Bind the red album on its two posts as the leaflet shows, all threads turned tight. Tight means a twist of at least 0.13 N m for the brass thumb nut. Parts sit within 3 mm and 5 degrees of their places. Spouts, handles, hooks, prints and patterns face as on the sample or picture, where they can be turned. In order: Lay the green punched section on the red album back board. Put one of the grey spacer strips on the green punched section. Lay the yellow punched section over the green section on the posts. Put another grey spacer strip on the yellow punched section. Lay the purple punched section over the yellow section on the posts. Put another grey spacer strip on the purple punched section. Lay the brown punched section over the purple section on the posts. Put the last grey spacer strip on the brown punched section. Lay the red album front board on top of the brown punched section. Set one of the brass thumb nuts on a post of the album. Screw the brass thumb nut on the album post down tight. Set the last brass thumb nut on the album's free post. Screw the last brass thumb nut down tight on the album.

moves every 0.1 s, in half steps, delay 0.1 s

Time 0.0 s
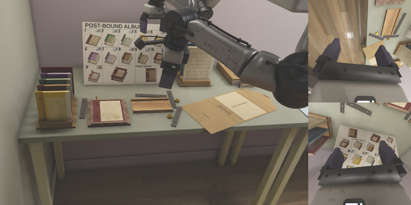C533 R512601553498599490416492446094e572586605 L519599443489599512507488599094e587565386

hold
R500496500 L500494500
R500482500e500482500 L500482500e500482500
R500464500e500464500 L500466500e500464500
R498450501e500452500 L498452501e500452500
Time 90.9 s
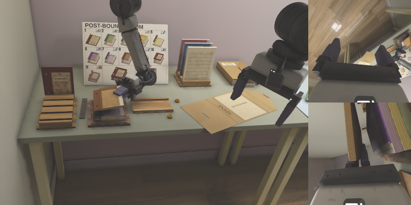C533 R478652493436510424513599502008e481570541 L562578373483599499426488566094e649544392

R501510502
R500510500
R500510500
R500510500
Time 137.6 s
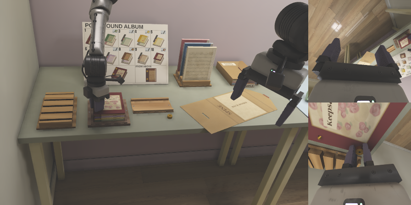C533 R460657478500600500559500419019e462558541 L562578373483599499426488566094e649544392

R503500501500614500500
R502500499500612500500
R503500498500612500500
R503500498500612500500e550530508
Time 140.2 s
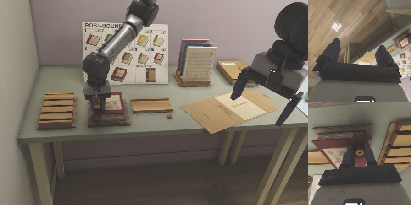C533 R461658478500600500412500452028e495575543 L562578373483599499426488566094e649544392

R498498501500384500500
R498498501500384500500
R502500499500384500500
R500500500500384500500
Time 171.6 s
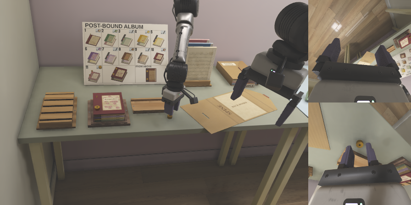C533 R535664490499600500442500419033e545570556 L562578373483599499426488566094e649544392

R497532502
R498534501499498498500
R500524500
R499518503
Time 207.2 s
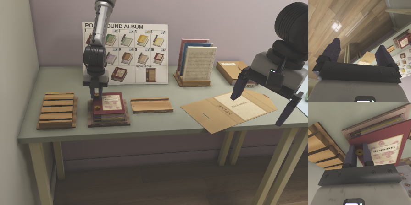C533 R457658500500600500600500491019e466553557 L562578373483599499426488566094e649544392

R502500499500616500500
R502500499501616502500
R502500499501614502500
R502502499500616500500
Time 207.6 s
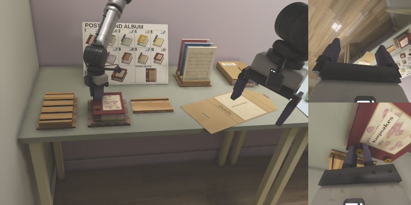C533 R457658500500600500553500415019e481561561 L562578373483599499426488566094e649544392

R502502499500616500500
R502500499501616502500
R502500499501614502500
R502502499500616500500
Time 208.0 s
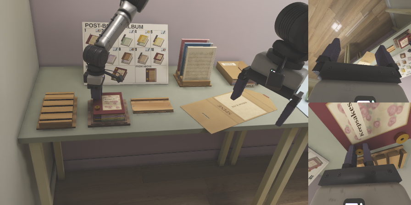C533 R456658501500600500485500401019e492567559 L562578373483599499426488566094e649544392

R502502499500616500500
R502500499500616500500
R502500499500616500500e568530453
R502500499500616500500
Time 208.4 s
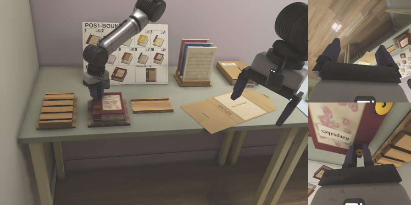C533 R456658501500600500417500444019e507574553 L562578373483599499426488566094e649544392

R502500499500616500500
R503500498500616500500e557520434
R503502498500610500500
R503502498500572500500
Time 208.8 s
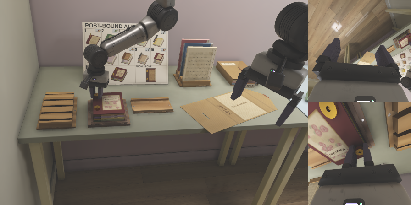C533 R456658501500600500405500530019e522580538 L562578373483599499426488566094e649544392

hold
hold
hold
R502500496500518500500
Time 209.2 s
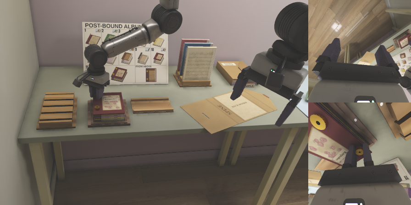C533 R456658501500600500409500542019e524580536 L562578373483599499426488566094e649544392

R502500496500532500500
R502502496500528500500
hold
hold
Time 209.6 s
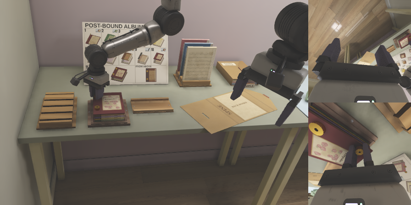C533 R456658501500600500417500556019e525581532 L562578373483599499426488566094e649544392

R502500496500500500511
hold
hold
hold
R498500497
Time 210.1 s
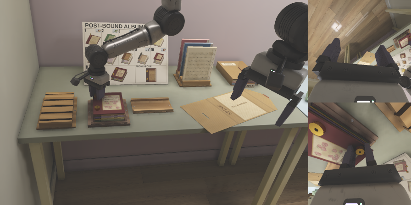C533 R457658501500600500417500556030e526581532 L562578373483599499426488566094e649544392

hold
hold
hold
R500500500500454500497e478496536
R498500501500408500500
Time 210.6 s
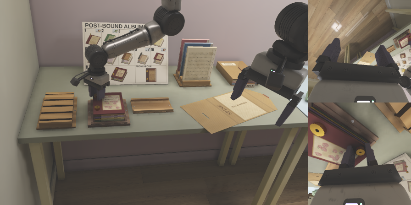C533 R457658500500600500416500555030e524580534 L562578373483599499426488566094e649544392

R498498504500384500500
R499498498499382498500e439480568
R499500498499382498500
R498500504500382500489
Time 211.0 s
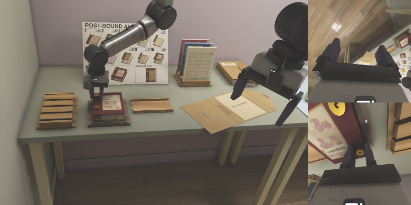C533 R457658500500600500403500477027e513577548 L562578373483599499426488566094e649544392

R498500501500382500500
R500500500499390498500
R500500500499430498500e450478526
R500500500500472500500
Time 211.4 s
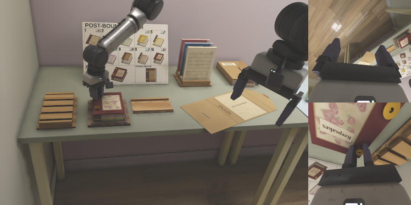C533 R456658500500600500447500415019e501571556 L562578373483599499426488566094e649544392

hold
hold
R500500500500544500504
R500500500500592500500
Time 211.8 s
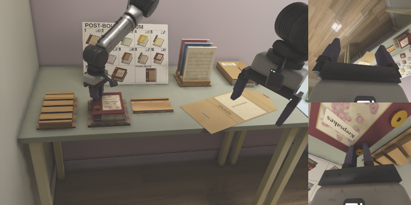C533 R456658500500600500450500413019e502572556 L562578373483599499426488566094e649544392

R502500499500618500500
R499500498500620500500
R499500498500620500500e562526441
R499500498500620500500
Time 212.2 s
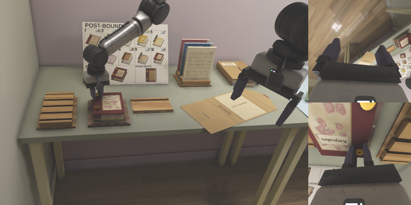C533 R456658501500600500403500475019e516578546 L562578373483599499426488566094e649544392

R499500498500620500500
R499500498500614500500e548516431
R499500498500576500500
hold
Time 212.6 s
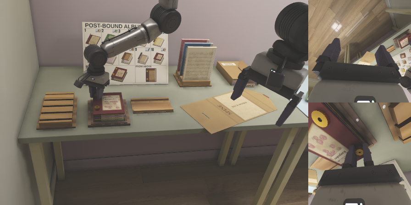C533 R456658501500600500413500550019e524581534 L562578373483599499426488566094e649544392

hold
R499500498500504500500
hold
hold
R499500498500502500511
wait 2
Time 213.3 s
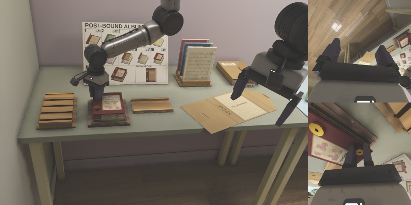C533 R456658501500600500416500555019e525581533 L562578373483599499426488566094e649544392

hold
R501500502500502500500
hold
hold
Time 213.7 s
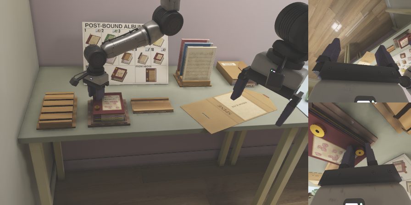C533 R456658501500600500417500556030e525581533 L562578373483599499426488566094e649544392

hold
R500492500500494500500
R502482499500486500500
R501472497500482500500
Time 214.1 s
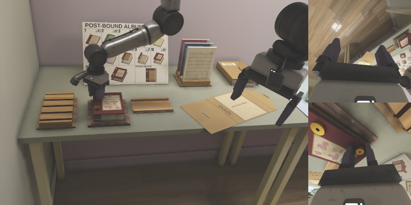C533 R456657501500600500416500554030e525581533 L562578373483599499426488566094e649544392

R504464495500484500540
R511452488500494500500
R521440481500504500500
R527430473500512500500e534498494
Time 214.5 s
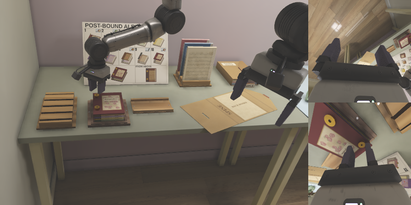C533 R459646498500600500412500548037e529580536 L562578373483599499426488566094e649544392

R529428471500516500500e532498491
R525438476500514500500
R520456482500510500500
R511476491
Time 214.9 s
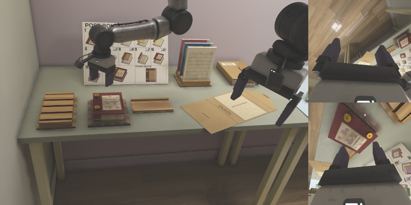C533 R464634493500600500417500555070e535580534 L562578373483599499426488566094e649544392

hold
hold
hold
hold
